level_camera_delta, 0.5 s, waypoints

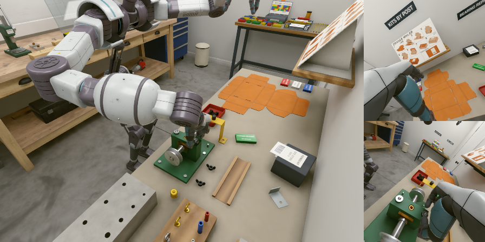R 57 543 556, -1 100 0, 56 1 83, 16, tips 24 33 133, 26 84 135, 9 55 93. L 293 194 1153, 0 100 0, -91 0 42, 119, tips 22 14 152, 30 -130 154, 6 -130 154. Base. Camera 656, 0 63 78, 100 0 0

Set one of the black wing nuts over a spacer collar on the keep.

R512454491500497500499t500501500i500499500m500500500 L500500500 B500500500
